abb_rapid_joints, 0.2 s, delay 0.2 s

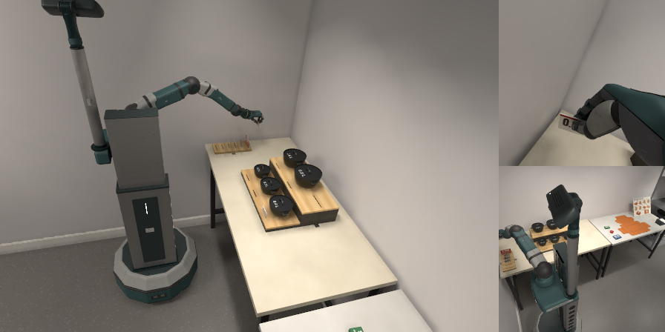R joints 74 64 67 -13 22, 308 -772 198, 34 -37 -87, -5 -93 37, 0, tips 15 39 124, 20 52 125, 4 54 125. Torso joints 753. Base. Camera -1502 -123 1151, 78 -26 -57, -27 -96 7
MoveAbsJ [74.2,63.8,66.6,-12.6,22.0], vmax, fine, tool0;
g_MoveTo 0.0;
Set_thumb [15.1,39.0,123.8];
Set_index [20.4,51.8,125.4];
Set_middle [4.3,54.3,124.9];
Set_torso [753.3];
Set_base [0.0,0.0,0.0];

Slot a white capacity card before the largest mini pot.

MoveAbsJ [74.3,63.7,66.7,-12.6,22.0], vmax, fine, tool0;
Set_thumb [16.5,49.8,120.3];
Set_index [20.3,45.1,123.2];
Set_middle [4.5,52.3,123.2];
Set_base [-49.3,0.0,0.0];
